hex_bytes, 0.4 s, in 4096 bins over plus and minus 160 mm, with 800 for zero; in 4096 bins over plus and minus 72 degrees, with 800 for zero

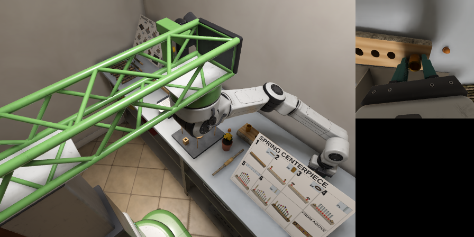R 563 982 442, 0 100 0, 83 0 -56, 37. Base. Camera 1057, -6 76 65, 100 8 0

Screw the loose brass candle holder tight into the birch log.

7FD7FC7F97FE8012D09B1800800800
